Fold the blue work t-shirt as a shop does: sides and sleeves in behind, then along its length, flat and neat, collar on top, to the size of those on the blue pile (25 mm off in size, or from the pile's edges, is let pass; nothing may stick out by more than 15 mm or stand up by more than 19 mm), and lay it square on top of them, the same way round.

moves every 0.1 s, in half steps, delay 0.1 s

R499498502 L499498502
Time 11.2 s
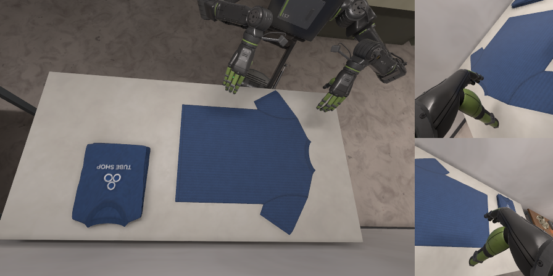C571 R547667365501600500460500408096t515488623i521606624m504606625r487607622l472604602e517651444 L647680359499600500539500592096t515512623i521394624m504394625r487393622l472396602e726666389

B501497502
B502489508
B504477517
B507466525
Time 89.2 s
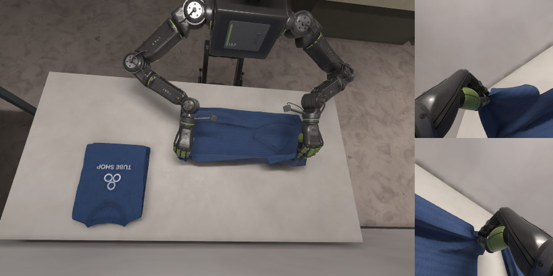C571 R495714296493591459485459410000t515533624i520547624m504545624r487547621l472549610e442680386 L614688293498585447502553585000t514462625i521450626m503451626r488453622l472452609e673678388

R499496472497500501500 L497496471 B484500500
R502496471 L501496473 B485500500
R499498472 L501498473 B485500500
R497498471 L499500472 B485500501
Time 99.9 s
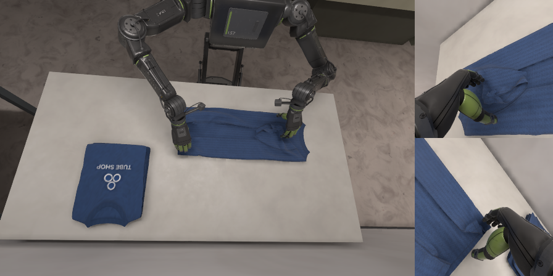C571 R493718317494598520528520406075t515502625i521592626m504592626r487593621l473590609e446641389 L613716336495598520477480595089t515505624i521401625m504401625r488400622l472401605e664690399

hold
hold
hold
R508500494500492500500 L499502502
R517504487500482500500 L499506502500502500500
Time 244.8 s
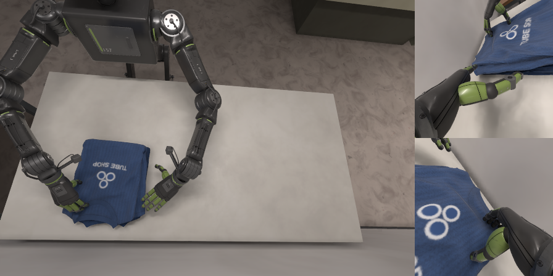C571 R390721253501600499540498409083t517496624i521595626m504594625r488590621l473591609e337665338 L475715260495600497579506560096t602472584i526358599m504346602r482355597l461379587e518679346

Lt494499506
Lt510511489
Lt512510487
Lt511509487
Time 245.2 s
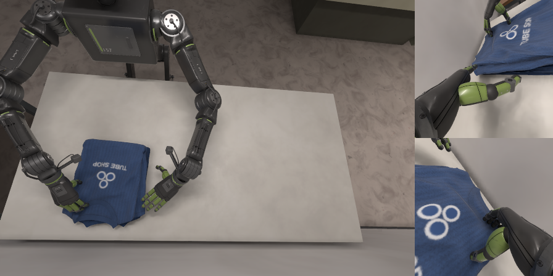C571 R390721253501600499540498409083t517496624i521595626m504594625r488590621l473591609e337665338 L475715260495600497579506560096t607479579i526358599m504346602r482355597l461379587e518679346

Lt508507488
Lt506507489
Lt505507489
Lt504504490
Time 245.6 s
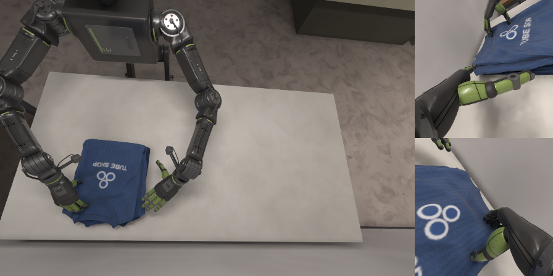C571 R390721253501600499540498409083t517496624i521595626m504594625r488590621l473591609e337665338 L475715260495600497579506560096t616488566i526358599m504346602r482355597l461379587e518679346

hold
Lt503499493
Lt503497492
Lt503496492
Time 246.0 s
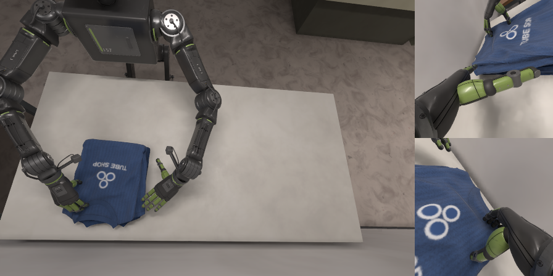C571 R390721253501600499540498409083t517496624i521595626m504594625r488590621l473591609e337665338 L475715260495600497579506560096t620488555i526358599m504346602r482355597l461379587e518679346

Lt502496493
hold
hold
L499504496498502499500
